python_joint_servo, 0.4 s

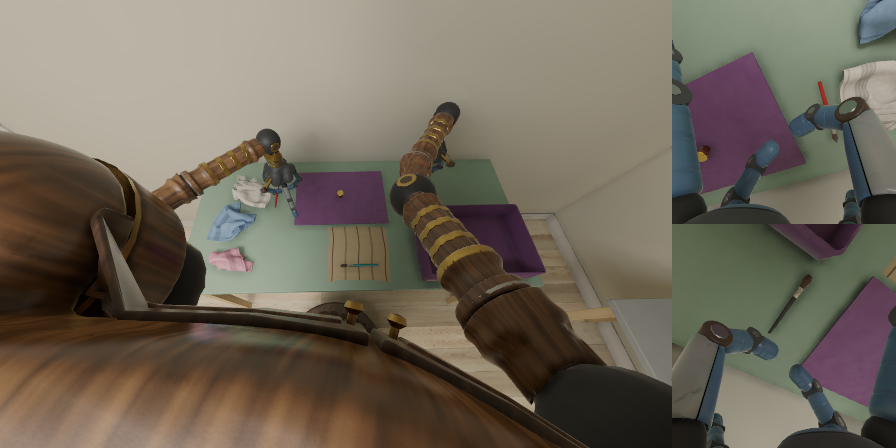R joints -31 60 69 51 -54 -86 -109, 848 -140 989, 0 0 -100, -6 100 0, 26, tips 0 -23 163, 146 0 157, 0 23 163, -146 0 157. L joints 75 56 -101 101 55 -87 -20, 593 411 951, 0 0 -100, -65 76 0, 25, tips 0 22 163, 144 0 160, 0 -22 163, -146 0 157. Torso joints 560. Base. Head 17 63. Camera 99 22 1784, 43 13 -89, 29 -96 0
right.servo_j([-0.544, 1.052, 1.199, 0.882, -0.945, -1.498, -1.896])
right.gripper.move(0.026)
right.move_thumb(0.000, -0.023, 0.163)
right.move_index(0.146, 0.000, 0.157)
right.move_middle(0.000, 0.023, 0.163)
right.move_ring(-0.146, 0.000, 0.157)
left.servo_j([1.310, 0.975, -1.755, 1.757, 0.952, -1.522, -0.346])
left.gripper.move(0.025)
left.move_thumb(0.000, 0.022, 0.163)
left.move_index(0.144, 0.000, 0.160)
left.move_middle(0.000, -0.022, 0.163)
left.move_ring(-0.146, 0.000, 0.157)
torso.move(0.560)
base.move(0.000, 0.000, 0.000)
head.move(0.298, 1.100)

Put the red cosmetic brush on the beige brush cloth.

right.servo_j([-0.544, 1.051, 1.199, 0.883, -0.945, -1.499, -1.897])
right.move_middle(0.000, 0.023, 0.162)
left.servo_j([1.264, 1.051, -1.720, 1.600, 1.040, -1.452, -0.636])
left.move_index(0.147, 0.000, 0.157)
left.move_middle(0.000, -0.021, 0.162)
